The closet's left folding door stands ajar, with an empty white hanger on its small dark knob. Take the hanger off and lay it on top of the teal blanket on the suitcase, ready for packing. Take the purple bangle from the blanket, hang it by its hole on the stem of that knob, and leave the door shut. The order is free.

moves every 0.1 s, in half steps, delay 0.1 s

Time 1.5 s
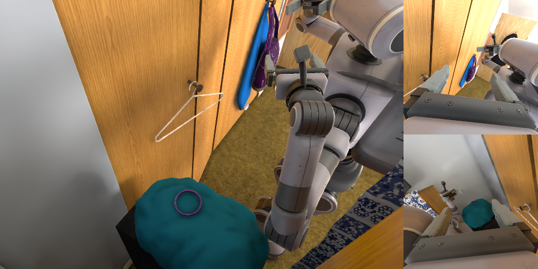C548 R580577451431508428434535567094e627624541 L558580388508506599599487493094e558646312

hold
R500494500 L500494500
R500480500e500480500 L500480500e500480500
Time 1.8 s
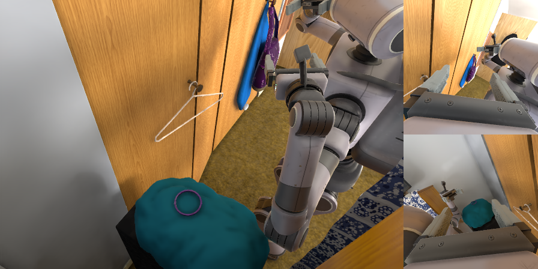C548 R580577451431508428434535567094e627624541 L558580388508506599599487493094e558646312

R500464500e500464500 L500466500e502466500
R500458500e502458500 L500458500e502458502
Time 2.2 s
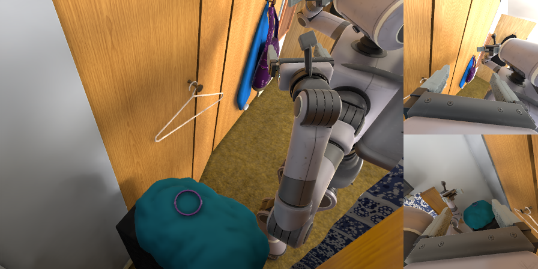C548 R580570451431507428434535567094e627617541 L558573388508506599599487493094e558639312

hold
L500498500
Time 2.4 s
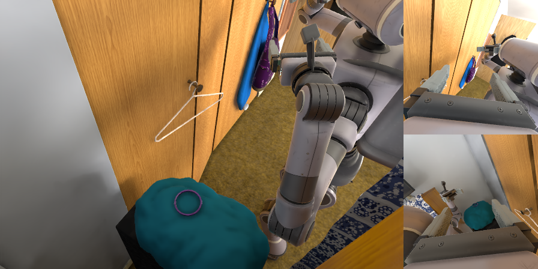C548 R580568451431508428434535567094e627614541 L558571388508506599599487493094e558637312

hold
R500498500
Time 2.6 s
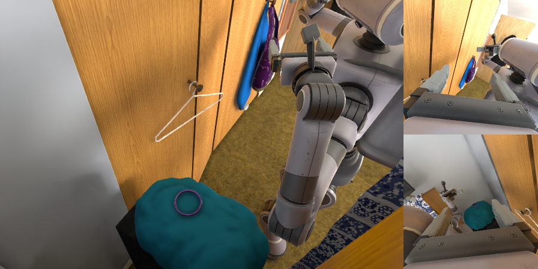C548 R580568451431508428434535567094e628614541 L558571388508506599599487493094e558636312

hold
L493500507501500496460
L478500519504500490460
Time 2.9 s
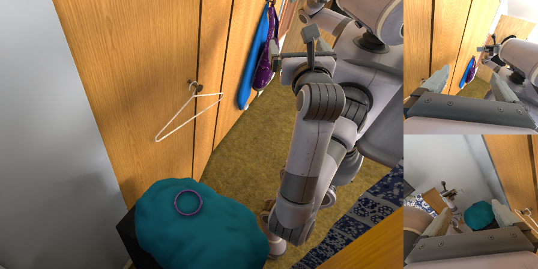C548 R580568451431508428434535567094e627614541 L558571388508506599599487493094e558636312

L461500536509498483460
L442504555512496476460
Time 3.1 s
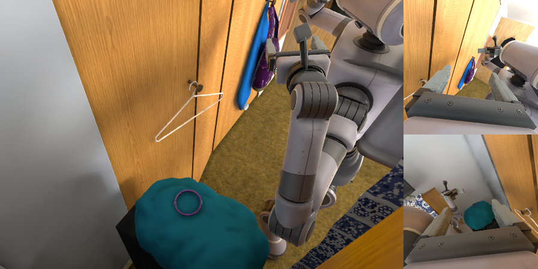C548 R580568451431508428434535567094e627614541 L555571390508504600598483493074e558636311

L428508564516496468470
L421514565516494464500
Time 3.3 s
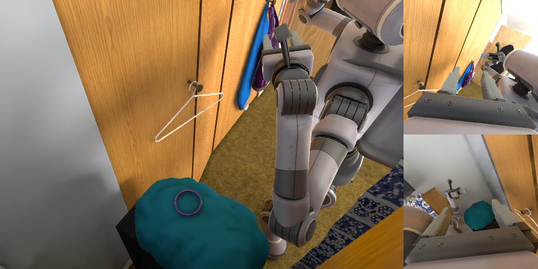C548 R580568451431508428434535567094e627614541 L548571397507499600596473493035e558636311

L422520561518492465500
L427526558518492465500
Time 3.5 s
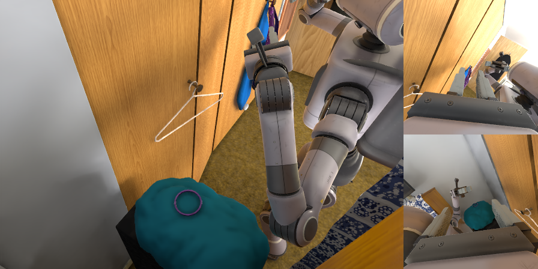C548 R580568451431508428434535567094e627614541 L540573404504492600592461493028e558635311

L430534551518490465500
L435540543518488465500e504498499
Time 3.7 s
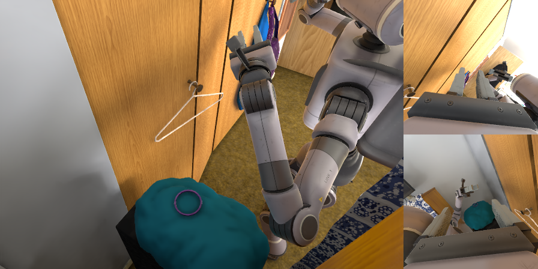C548 R580568451431508428434535567094e627614541 L534575408502487599588453492028e558635311

L441546536518488467500e507504497
L448552531516486466500
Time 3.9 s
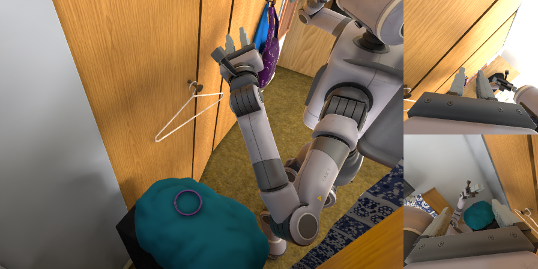C548 R580568451431508428434535567094e627614541 L526580414494479598580441492028e559635310

L453558526516486464500
L460562521516484466500
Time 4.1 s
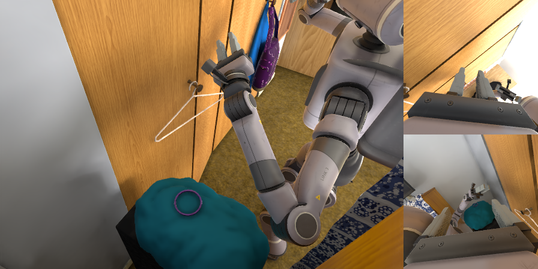C548 R580568451431508428434535567094e627614541 L520586417487474596573432492028e559636310

L465566516514484466500
L470568511514482466500
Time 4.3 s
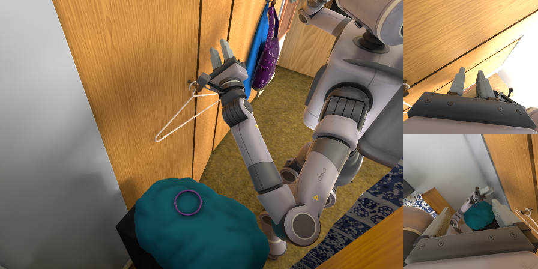C548 R580568451431508428434535567094e627614541 L516593419478471593564424491028e560638311

L472572509512482466500
L477574506512480468500
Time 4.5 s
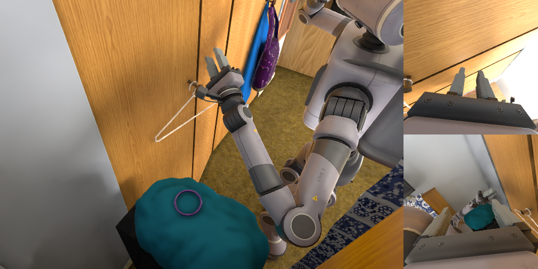C548 R580568451431508428434535567094e627614541 L514598420471470591557418491028e562640311

L479578504512480468500
L481580503512480468500
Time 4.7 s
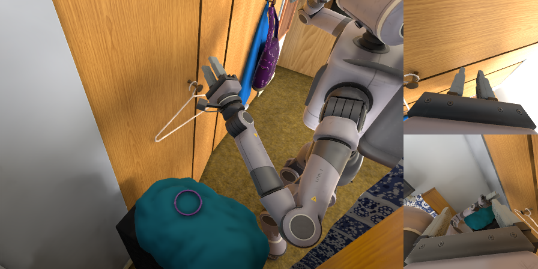C548 R580568451431508428434535567094e627614541 L511606421461470587547412491028e564642311

L481582503510480467500
L482582501510478467500
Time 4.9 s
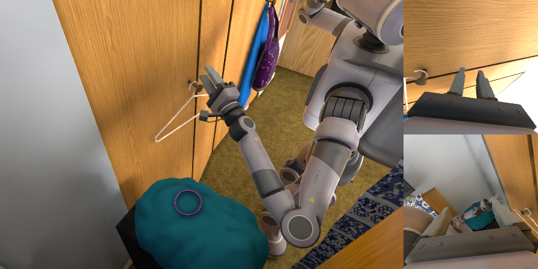C548 R580568451431508428434535567094e627614541 L508617421449472581535407490028e566646312

L482582501510478467500
L484584501508478467500
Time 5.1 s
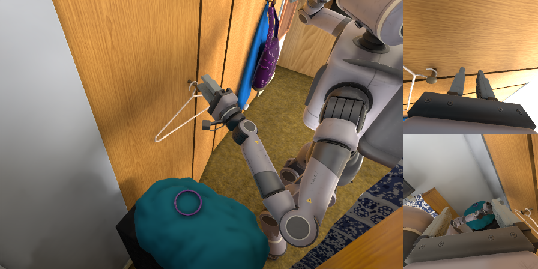C548 R580568451431508428434535567094e627614541 L507623421442475577527404489028e567649313

L482586501508478469500
L481586503508478469500
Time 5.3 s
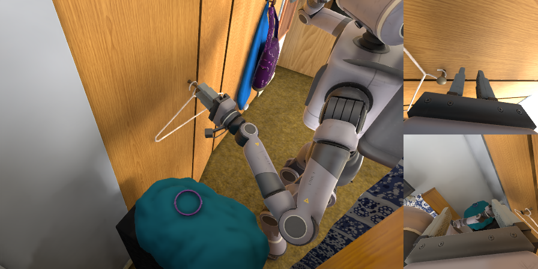C548 R580568451431508428434535567094e627614541 L505634421431481570514402487028e569654316

L479588504508478469500
L477588506508476469500e517546544
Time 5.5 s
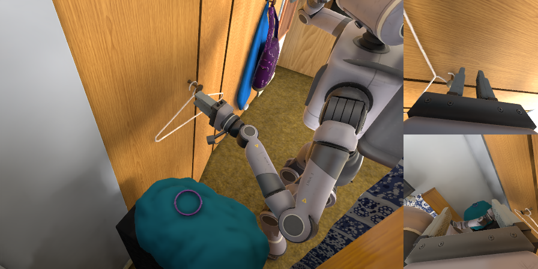C548 R580568451431508428434535567094e627614541 L502643422424487564504401485028e572660320

L474592508508476469500
L470592511508476469500
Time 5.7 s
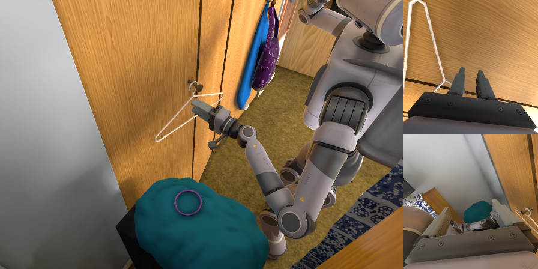C548 R580568451431508428434535567094e627614541 L500651422419492558497402483028e574665325

L465592512508476469500
L461592515508478469500
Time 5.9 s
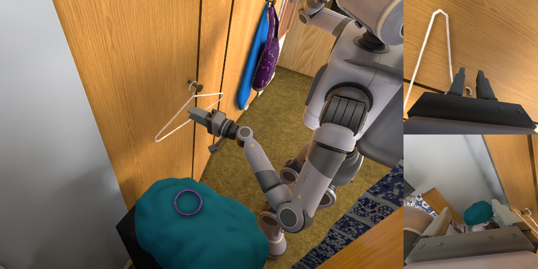C548 R580568451431508428434535567094e627614541 L496663423413502549485404478028e576670331

L460582517507480473500
L467562515503484480500
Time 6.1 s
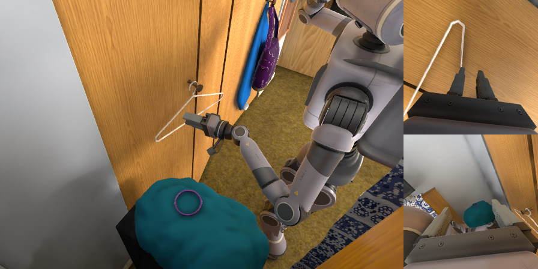C548 R580568451431508428434535567094e627614541 L492672425410510542477406474028e577674338

L478538510502490486500
L491518505
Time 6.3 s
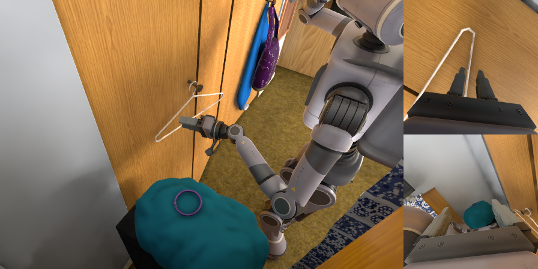C548 R580568451431508428434535567094e627614541 L489678427409516537472408471028e577677344

hold
hold
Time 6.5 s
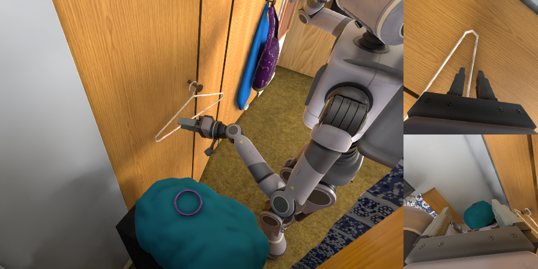C548 R580568451431508428434535567094e627614541 L488679427409517537471409470028e576677346

hold
hold
L487498504
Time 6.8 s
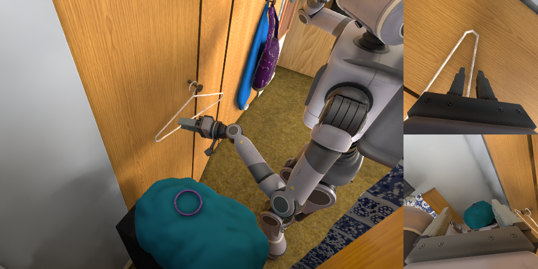C548 R580568451431508428434535567094e627614541 L488679427409517537471409470028e576677345

L474498510
L463498516
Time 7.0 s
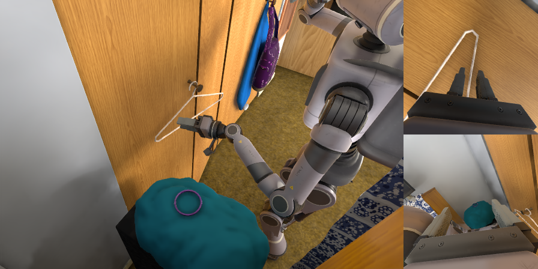C548 R580568451431508428434535567094e627614541 L487679427409517537471409470028e576677346

L460500519498500502500
L465500516
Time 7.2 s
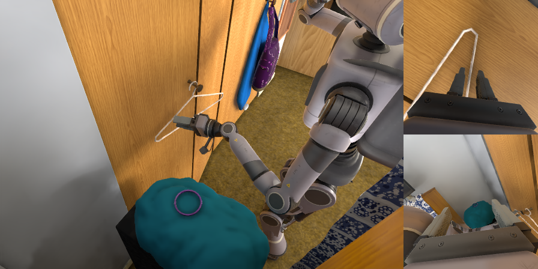C548 R580568451431508428434535567094e627614541 L483679429409517537471409470028e573677348

L474502512500500500500
L487502506
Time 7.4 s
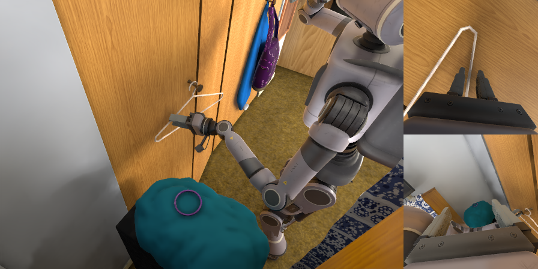C548 R580568451431508428434535567094e627614541 L479679431408517537472408471028e570677351

hold
hold
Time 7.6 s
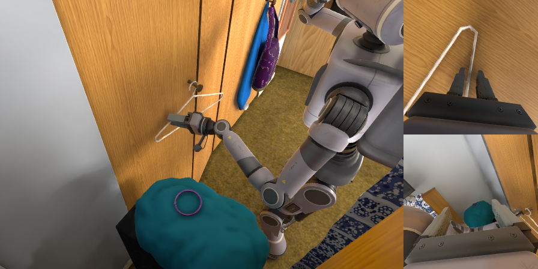C548 R580568451431508428434535567094e627614541 L478679431408517537472409471028e569677352

L500502498500500500472
hold
hold
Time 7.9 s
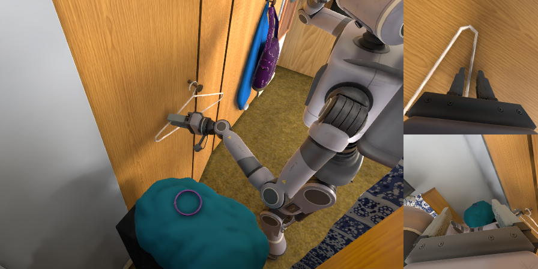C548 R580568451431508428434535567094e627614541 L478679431408517537472409471028e569677352

hold
hold
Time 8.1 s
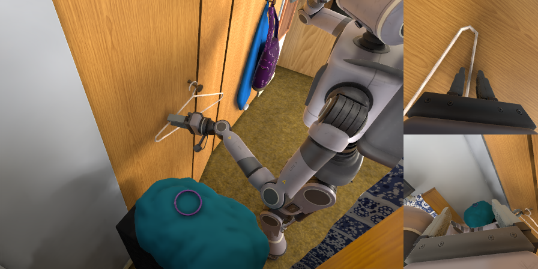C548 R580568451431508428434535567094e627614541 L478679431408517537472409471028e569677352

hold
hold
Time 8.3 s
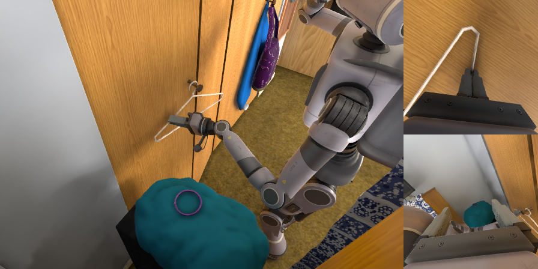C548 R580568451431508428434535567094e627614541 L478680431408517537472409471006e569677352

hold
L500482502
L502466502
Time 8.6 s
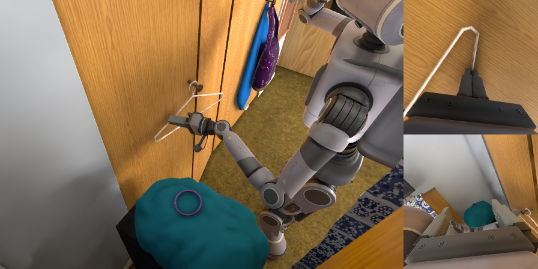C548 R580568451431508428434535567094e627614541 L478680431408517537472409471006e569677352

L507458507e479490494
L514458515e482492501
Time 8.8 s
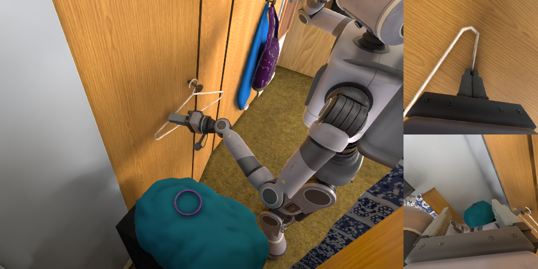C548 R580568451431508428434535567094e627614541 L478676431408517536472409471006e568676351

L524462525
L535470531
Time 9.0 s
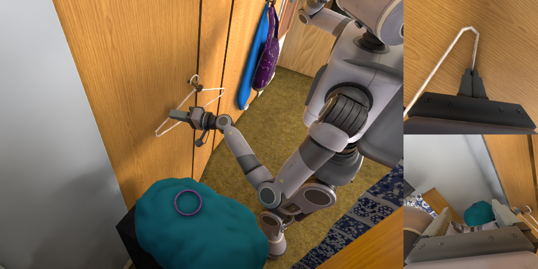C548 R580568451431508428434535567094e627614541 L479672433408517536472409471006e566675351

L550482525
L561488509
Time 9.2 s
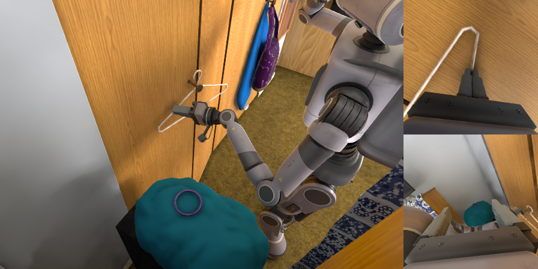C548 R580568451431508428434535567094e627614541 L482669435408517536472409471006e566676353

L570490472500502500500
L568492437496506499500
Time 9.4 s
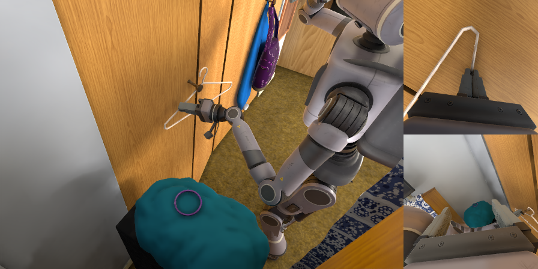C548 R580568451431508428434535567094e627614541 L487668437408517536472409471006e569677354

L544500414488514498500
L516508409482522497500
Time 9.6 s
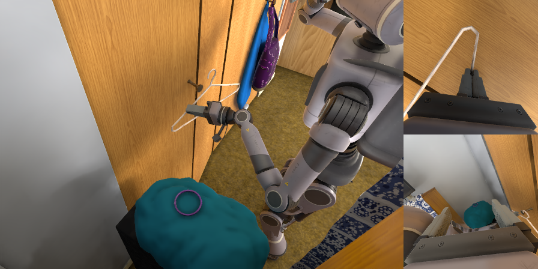C548 R580568451431508428434535567094e627614541 L497667431409518538471408473006e573676346

L492510417477528494500
L476508429475528494500
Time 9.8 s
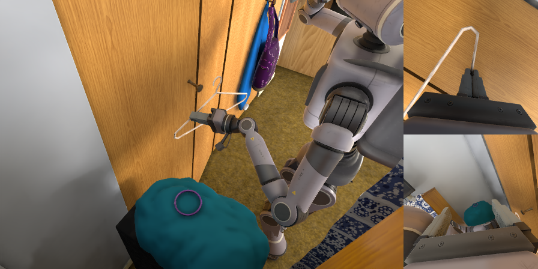C548 R580568451431507428434535567094e627614541 L499667422413521544468407481006e573670332

L461500442473526491500
L449494455470524489500
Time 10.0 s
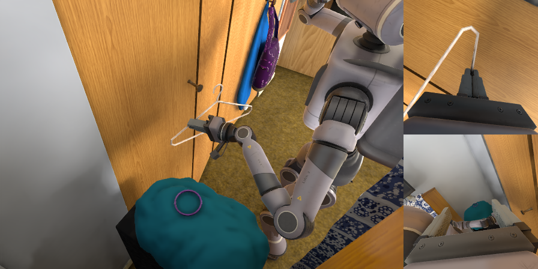C548 R580568451431508428434535567094e627614541 L498668416417526549465407490006e568657319

L438484463468520488500
L433474466468518486500
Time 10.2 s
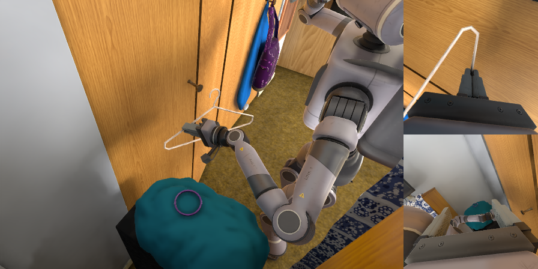C548 R580568451431507428434535567094e627614541 L492667409424536554461408506006e561642313

L433466466468514486500
L438460463468512486500
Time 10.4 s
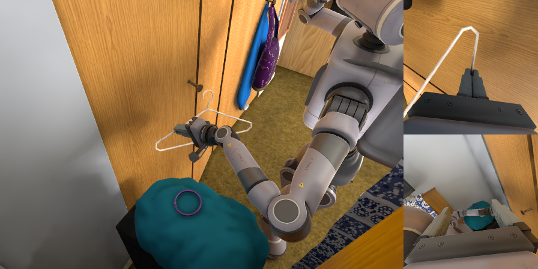C548 R580568451431508428434535567094e627614541 L485665406430545555458411520006e554629311

L444456462468512484500
L448450460468514484500
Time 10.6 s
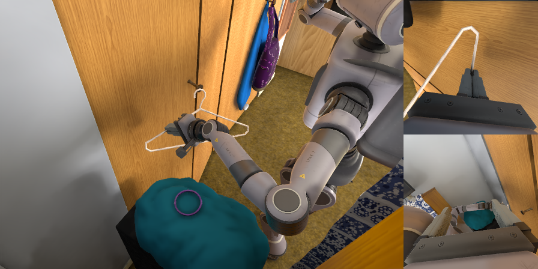C548 R580568451431508428434535567094e627614541 L478660402434555551455416531006e550622312

L457448456468514486500
L462448449466514488500
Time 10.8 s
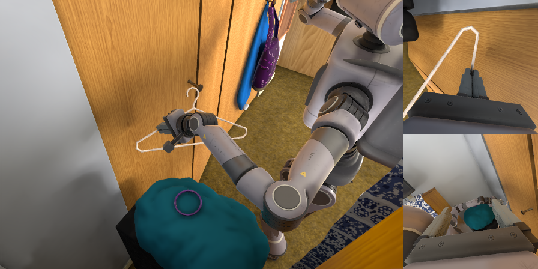C548 R580568451431508428434535567094e627614541 L474656399438562548453421540006e548621313

L470450440466512488500
L477452435464512488500
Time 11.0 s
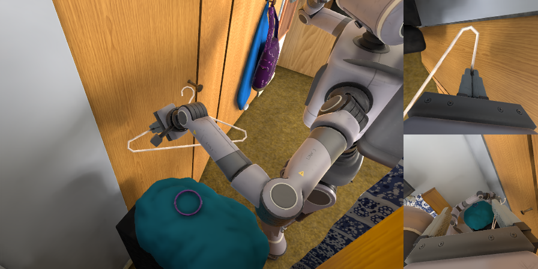C548 R580568451431508428434535567094e627614541 L468649392445572542451431554006e546621316

L487456427464512488500
L492460417463512489500
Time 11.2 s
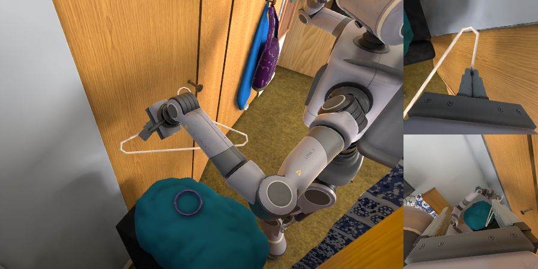C548 R580568451431508428434535567094e627614541 L466646387449577537451438561006e543621318

L498466410465512492500
L504472405463512493500
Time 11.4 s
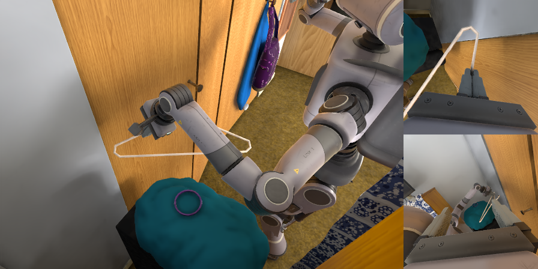C548 R580568451431508428434535567094e627614541 L465641379454584529452449571006e542620320

L509482400463512493500
L514490397464512496500
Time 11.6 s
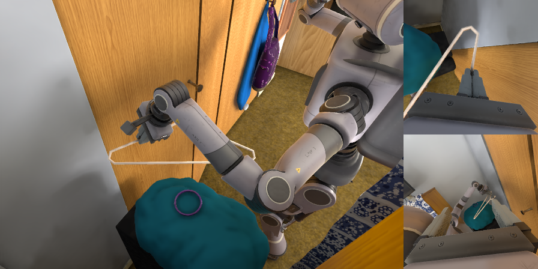C548 R580568451431508428434535567094e627614541 L465638370457588520454460579006e542618319

L519498394464512496500
L523508392464512496500
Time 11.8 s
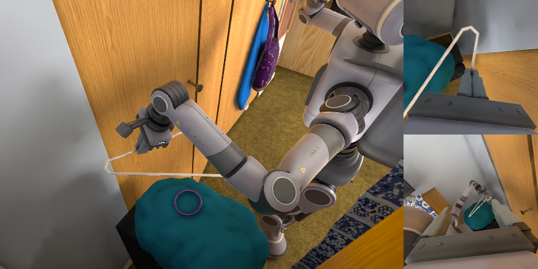C548 R580568451431508428434535567094e627614541 L467636357460591508458474587006e544615317

L522522398468512496500
L520532410474510499500
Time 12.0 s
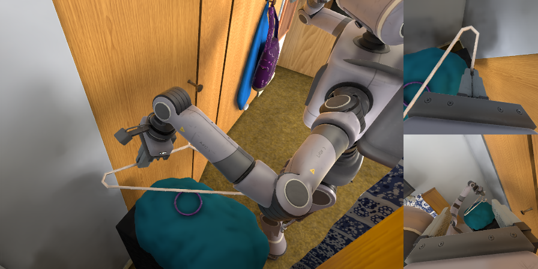C548 R580568451431508428434535567094e627614541 L469636345461592497462487591006e548612312

L514536433482506499500
L507534461
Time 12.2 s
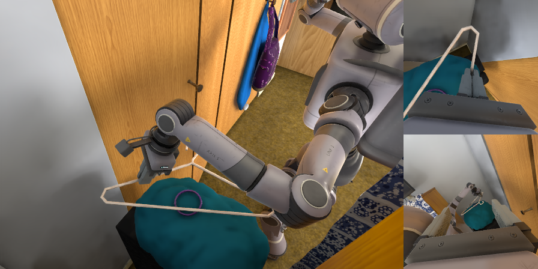C548 R580568451431508428434535567094e627614541 L471640336461592490465496594006e554606308

L501524482
L499510494500500500500
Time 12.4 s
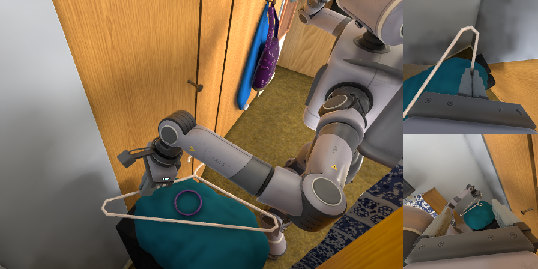C548 R580568451431508428434535567094e627614541 L472643331462591487466500594006e557603306

hold
L500498500498500500500
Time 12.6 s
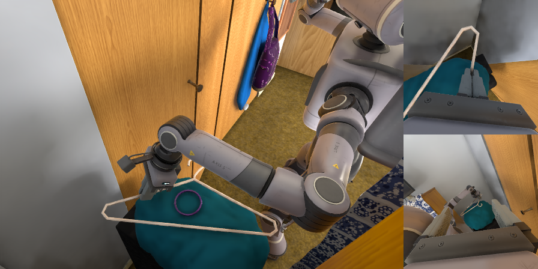C548 R580568451431508428434535567094e627614541 L472645330462591487466499594006e558603306

hold
hold
